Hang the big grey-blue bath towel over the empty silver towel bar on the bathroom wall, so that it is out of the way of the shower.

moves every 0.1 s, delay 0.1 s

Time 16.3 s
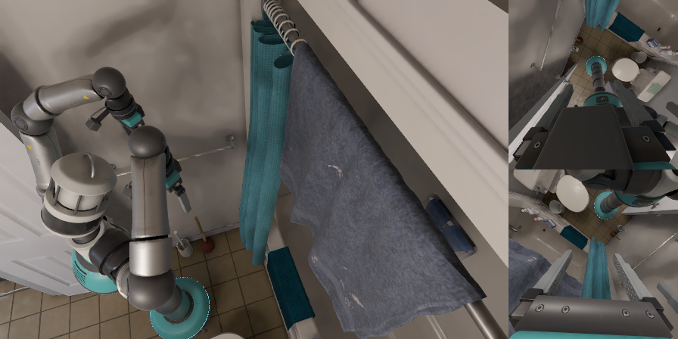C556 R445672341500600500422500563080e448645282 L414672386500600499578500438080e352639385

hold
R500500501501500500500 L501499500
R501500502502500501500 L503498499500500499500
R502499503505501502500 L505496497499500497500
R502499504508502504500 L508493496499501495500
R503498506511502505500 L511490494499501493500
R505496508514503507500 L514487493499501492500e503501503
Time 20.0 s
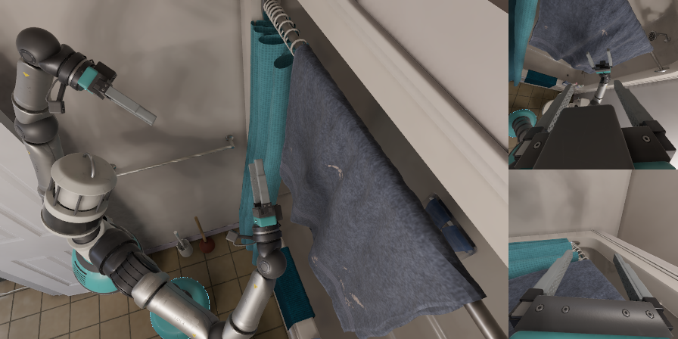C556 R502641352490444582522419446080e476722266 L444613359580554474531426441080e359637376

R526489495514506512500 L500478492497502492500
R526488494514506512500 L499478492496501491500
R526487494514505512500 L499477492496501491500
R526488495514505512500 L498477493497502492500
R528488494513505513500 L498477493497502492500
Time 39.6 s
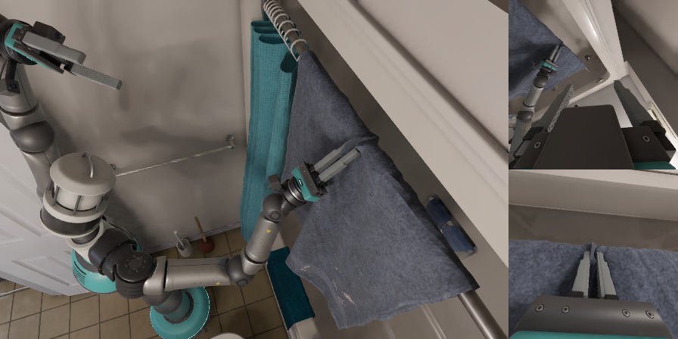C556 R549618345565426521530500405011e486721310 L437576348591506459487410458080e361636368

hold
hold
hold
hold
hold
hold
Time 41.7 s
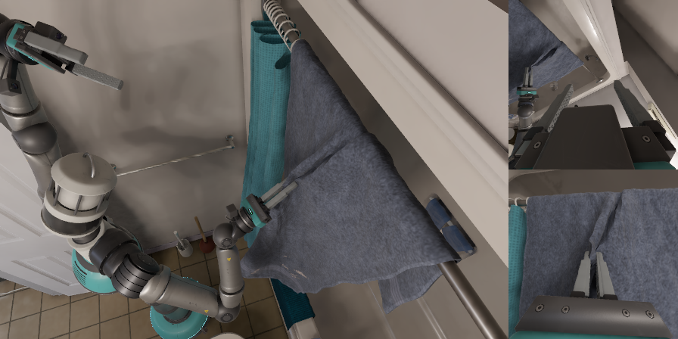C556 R523671354577459549553499415009e471751288 L438576348591506459487410458080e362636367

R499557511494494508500e473524484
R499558511494495508500e471522483 Le500500500
R497558509495495508500e470520484
R494557508496494507500e468518483
R490556509496494507500e467516483 Le499500501
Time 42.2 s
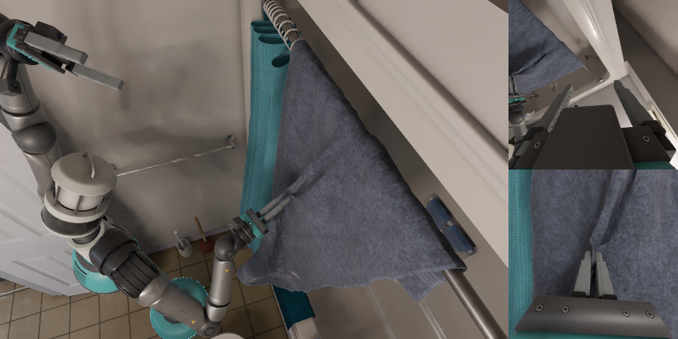C556 R521702359576476560562500421008e455763278 L438576348591506459487410458080e363637367

R487555509496494507500e467513484
R480552511496492505500e466511485
R474548515498491504500e467509487
R466536522501489503500e474507493
R459522530503487500500e484504497
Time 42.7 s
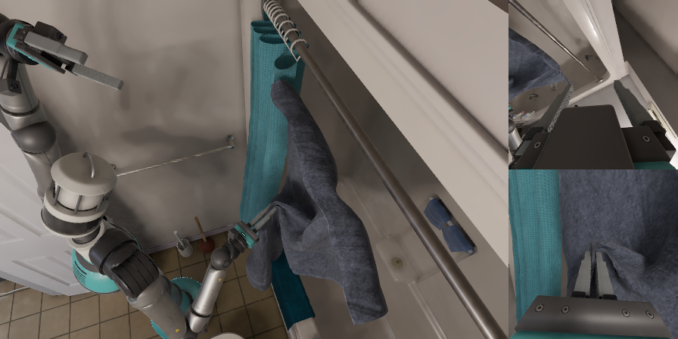C556 R508729366568485572573503432008e437769272 L438576348591506459487410458080e362636368

R456505536505486498500e493504504
R456492539507485496500e498506513
R456480540509485495500e504508521 Le501500500
R459477540508486496500e509507526
R463474539508487496500
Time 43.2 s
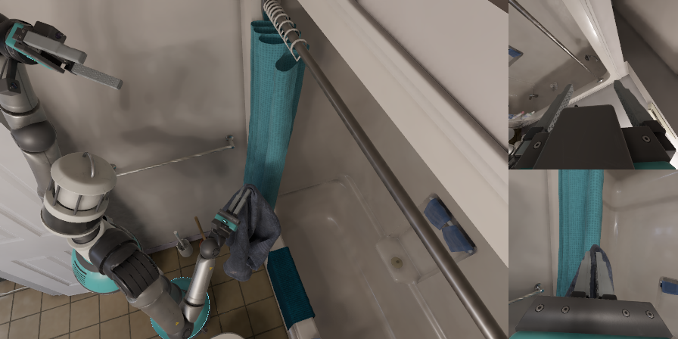C556 R485725387547472584588506453008e435773281 L437576348591506459487410458080e361636368

R467470539508488496500
R469468539507488496500
R471467540506489496500
R473467540506489497500
R474465539505489497500
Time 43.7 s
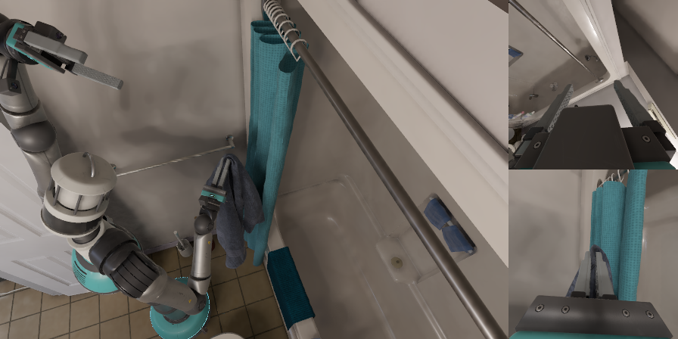C556 R468708408527458587596505473007e445774303 L438576348591506459487410458080e361636368

R475464539504490496500
R476463539504491496500
R476463538503491497500
R476462537503491497500
R476461537502492496500
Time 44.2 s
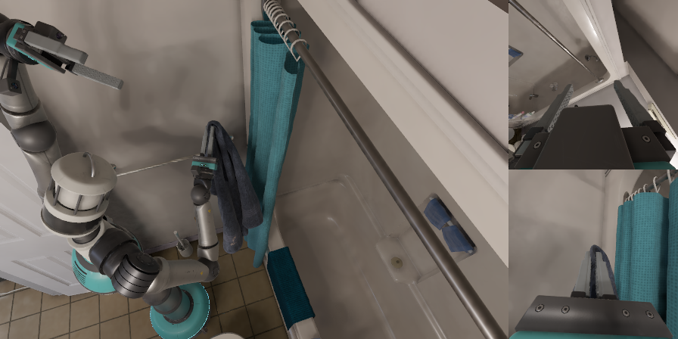C556 R454689429509452587599501490007e455763327 L438576348591506459487410458080e361636369

R476461536502492496500
R476460534501492497500
R476459533501493497500
R476458532501494496500
R475458531501494497500e498458534
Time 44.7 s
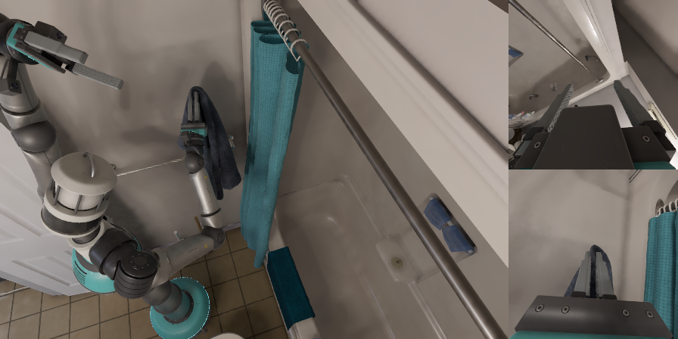C556 R441668449495450586600494503007e459743349 L438576348591506459487410458080e361636368

R475457530501494497500e494456532
R475456529501494497500
R475455527501495497500
R475455526500496498500
R474456524500497498500
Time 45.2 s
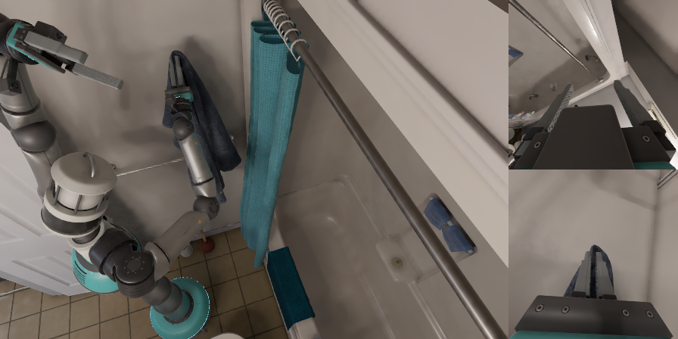C556 R427645465484450585599489512007e454717364 L438576348591506459487410458080e361636369

R475458522500498498500
R478464518
R482471514499499499500
R488480509499500499500
R493486503
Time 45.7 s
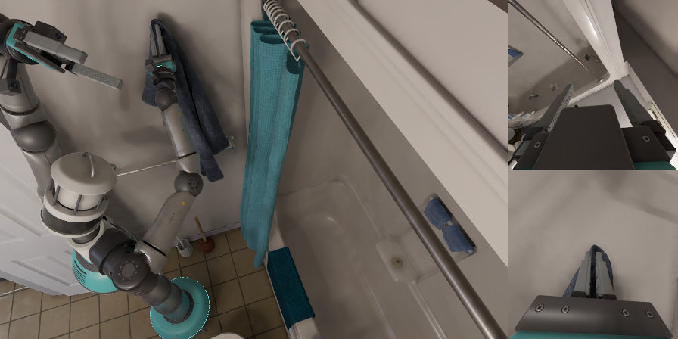C556 R416628474481451585598487514007e443694369 L438576348591506459487410458080e361636369

R497494501
hold
hold
hold
hold
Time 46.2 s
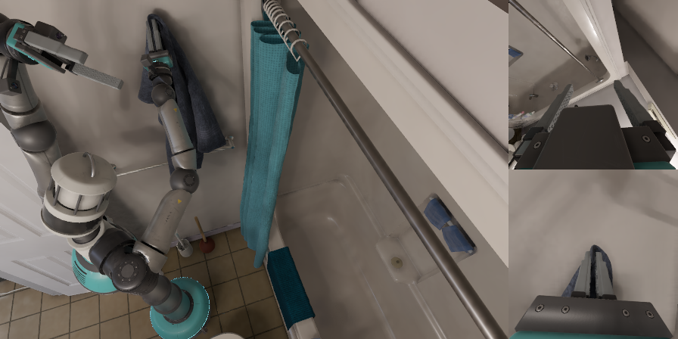C556 R415626474482452586598487514007e442693369 L438576348591506459487410458080e361636369

hold
hold
hold
hold
R499499500
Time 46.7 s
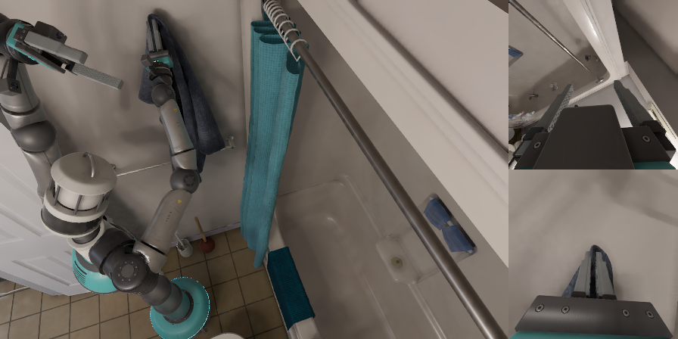C556 R416626474482452586598487514007e442693369 L438576348591506459487410458080e361636369

hold
hold
hold
hold
hold
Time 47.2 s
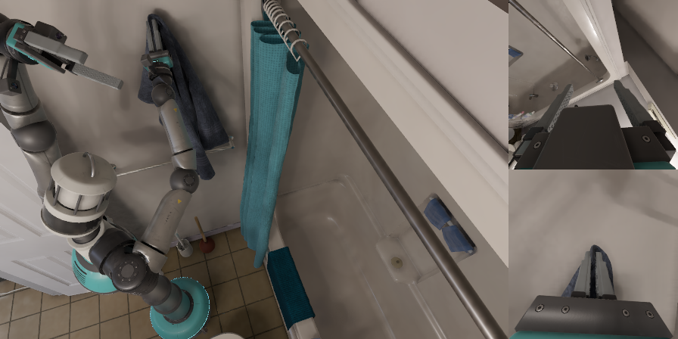C556 R416626474482452586598487514007e442693369 L438576348591506459487410458080e361636369

hold
hold
hold
hold
hold
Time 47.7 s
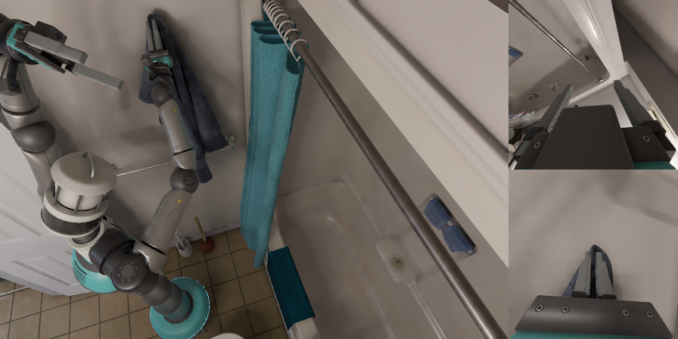C556 R415626474482452586598487514007e442693369 L438576348591506459487410458080e361636369

hold
hold
hold
hold
hold
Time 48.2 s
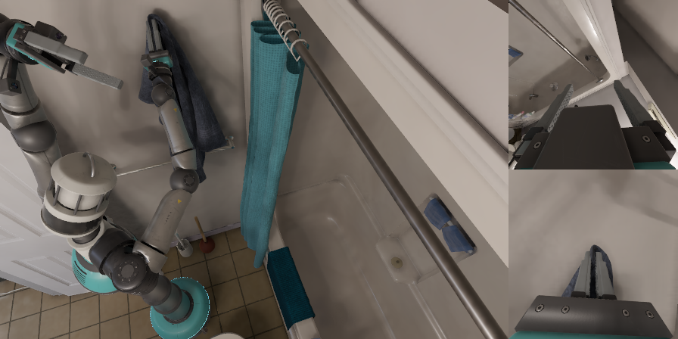C556 R415626474482452586598487514007e442693369 L438576348591506459487410458080e361636369

hold
hold
hold
hold
hold
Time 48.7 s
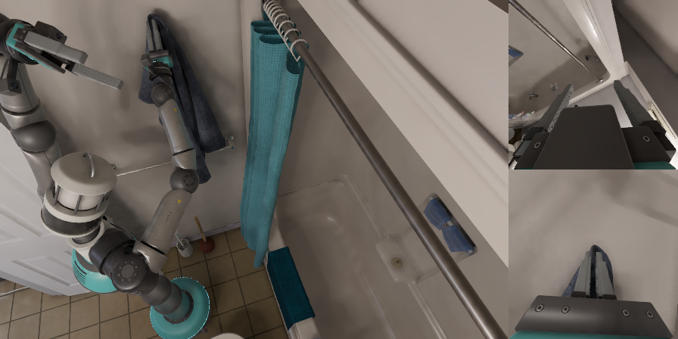C556 R415626474482452586598487514007e442693369 L438576348591506459487410458080e361636369

hold
hold
hold
hold
hold
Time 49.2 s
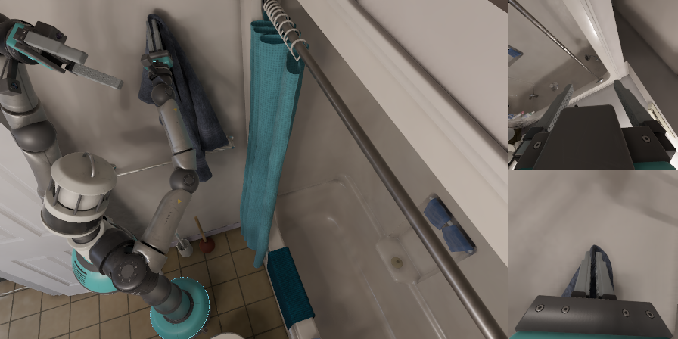C556 R415626474482452586598487514007e442693369 L438576348591506459487410458080e361636369

hold
hold
hold
hold
hold
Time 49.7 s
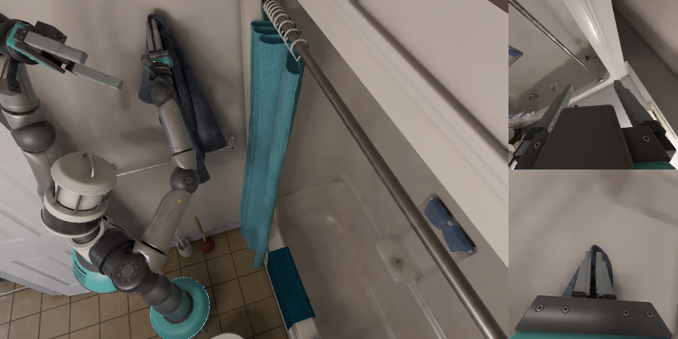C556 R415626474482452586598487514007e442693369 L438576348591506459487410458080e361636369

hold
hold
hold
hold
hold
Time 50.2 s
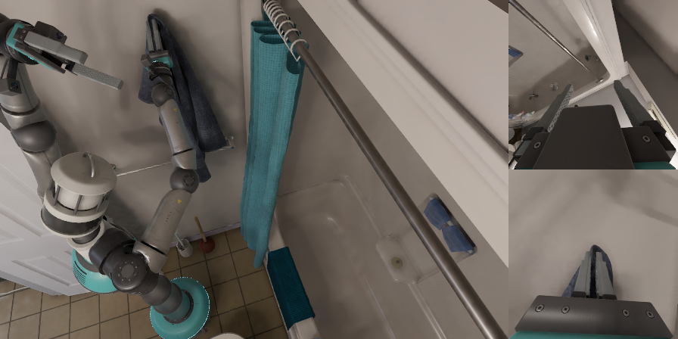C556 R415626474482452586598487514007e442693369 L438576348591506459487410458080e361636369

hold
hold
hold
hold
hold
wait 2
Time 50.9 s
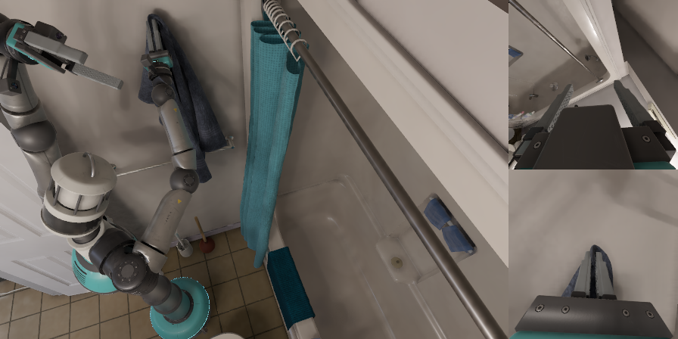C556 R415626474482452586598487514007e442693369 L438576348591506459487410458080e361636369

hold
hold
hold
hold
R499499500501498500500
R498500499501496502500
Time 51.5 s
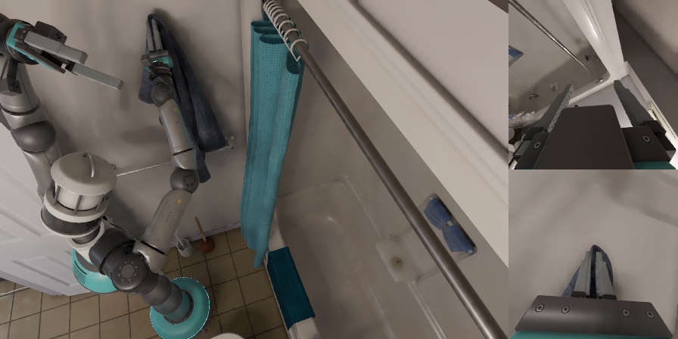C556 R415626474481451585598488515007e442693369 L438576348591506459487410458080e361636369

R498500499501494504500
R497501499501491505500
R495501499501488506500
R493502498502486507500
R491503498502485507500
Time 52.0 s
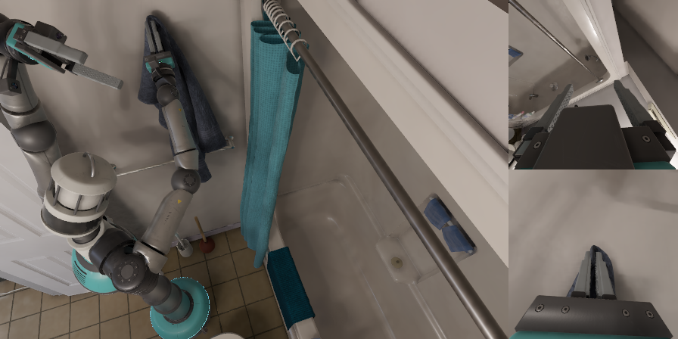C556 R413627474472448580595497532007e443692368 L438576348591506459487410458080e361636369

R490504498502484505500
R490504498502484502500
R490504497501483500500
R489504497499483499500
R489503497498485499500
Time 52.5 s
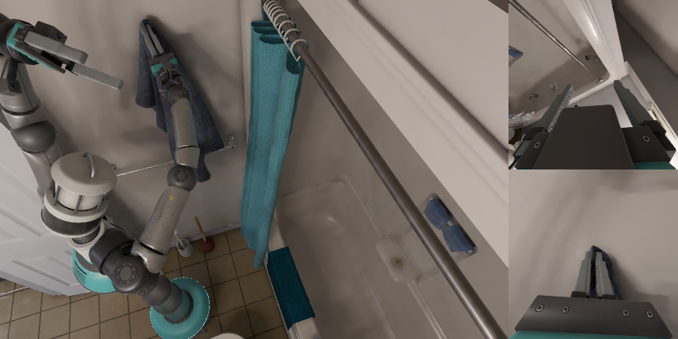C556 R409630473452446569581501558007e439685368 L438576348591506459487410458080e361636369

R490503497497488499500
R491502496497491498500e467495507
R494501495498494498500e476498505
R495500495499496499500e491499502
Le501500498
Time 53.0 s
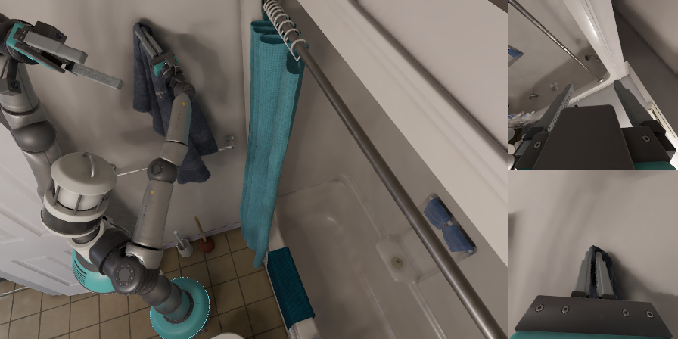C556 R405632471440451563572502569007e427683371 L438576348591506459487410458080e361636369

hold
hold
hold
hold
hold
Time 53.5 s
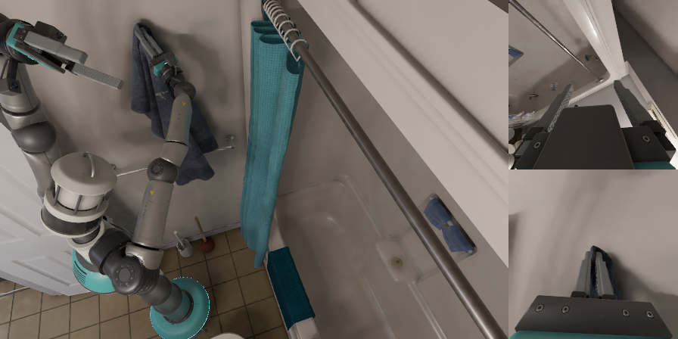C556 R405632471440451563572502570007e428683371 L438576348591506459487410458080e362636368

hold
hold
hold
hold
hold
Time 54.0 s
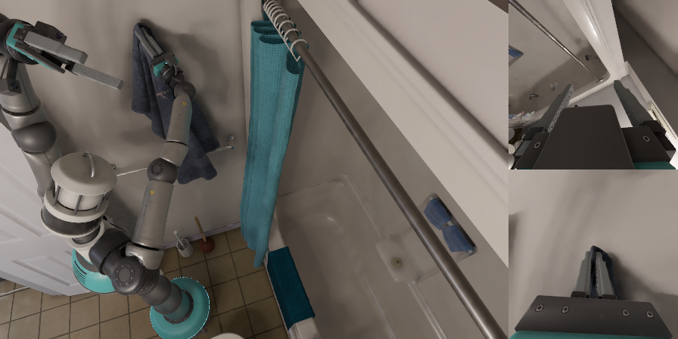C556 R405632471440450563572502570007e428683370 L438576348591506459487410458080e361636368

hold
hold
hold
hold
hold
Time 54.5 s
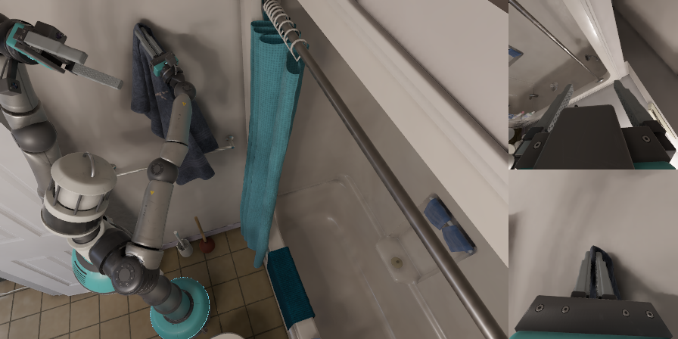C556 R405632471440450563572502570007e428683370 L438576348591506459487410458080e362636368

hold
hold
hold
hold
hold
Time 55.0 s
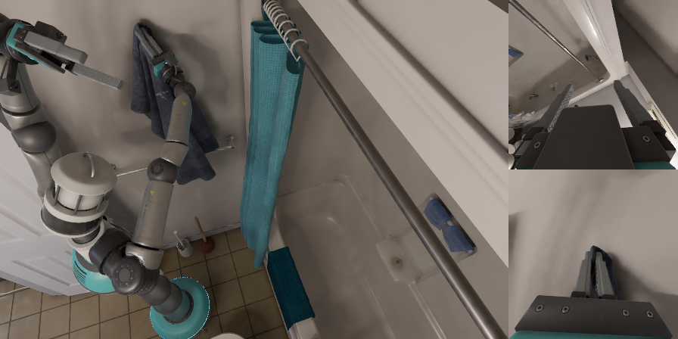C556 R405632471440450563572502570007e428683370 L438576348591506459487410458080e362636368

hold
hold
hold
hold
hold
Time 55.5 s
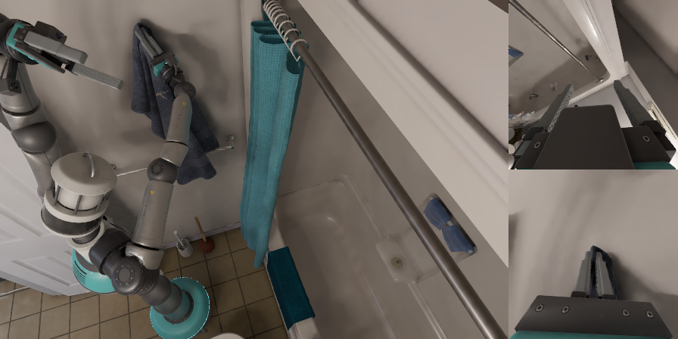C556 R405632471440450563572502570007e428683370 L438576348591506459487410458080e362636368

hold
hold
hold
hold
hold
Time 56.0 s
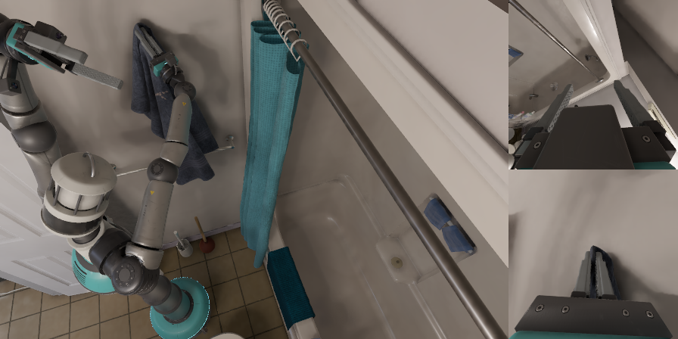C556 R405632471440450563572502570007e428683370 L438576348591506459487410458080e362636368

hold
hold
hold
hold
hold
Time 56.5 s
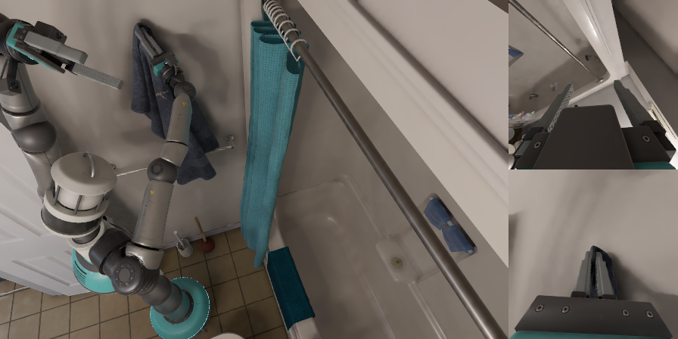C556 R405632471440450563572502570007e428683370 L438576348591506459487410458080e362636368

hold
hold
hold
hold
hold
hold
